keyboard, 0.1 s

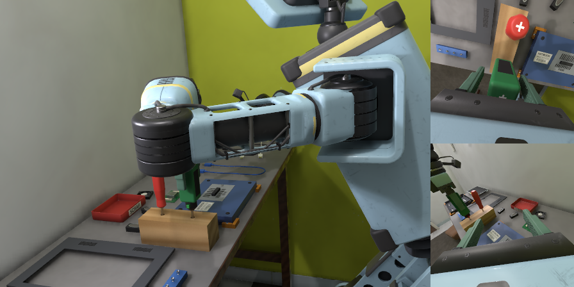R -31 315 1186, -84 26 -48, -50 -1 87, 86. L -94 346 923, 0 100 0, 35 0 94, 75. Base. Camera 520, -2 27 96, 100 9 0

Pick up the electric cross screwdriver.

L> x39
